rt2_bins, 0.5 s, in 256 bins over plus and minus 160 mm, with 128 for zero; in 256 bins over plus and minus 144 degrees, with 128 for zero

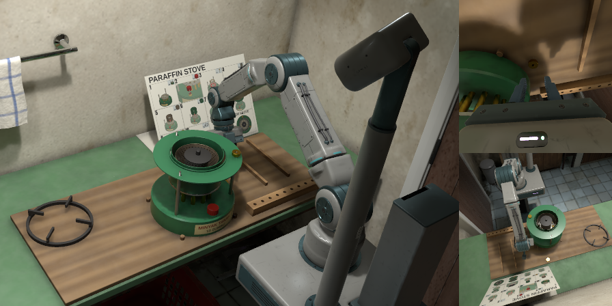R 562 -35 93, -42 7 -90, -18 -98 1, 38. Base. Camera -630 977 1253, 62 -53 -58, -58 -81 12

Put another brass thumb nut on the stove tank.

0 127 131 105 130 128 132 168 128 128 128
